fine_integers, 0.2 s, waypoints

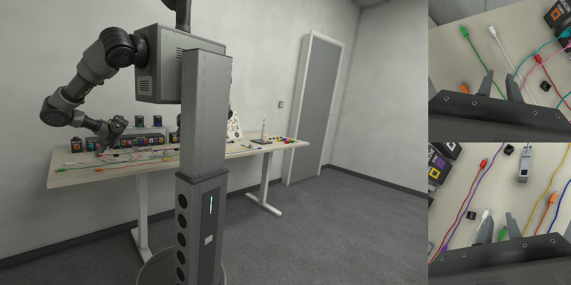R 377 -307 82, 32 -49 -81, -88 -47 -6, 28. L 469 227 79, 49 34 -80, 62 -78 5, 28. Base. Camera -709 565 429, 67 -70 -23, -71 -70 6
37680,-30701,8193,23584,-14444,8058,2774,46902,22750,7917,-26697,-9568,-9072,2774,0,0,0

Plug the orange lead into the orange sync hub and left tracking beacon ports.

33174,-34550,7840,22519,-15954,7613,2774,43456,23915,7345,-25696,-11210,-8775,2774,3,0,-4
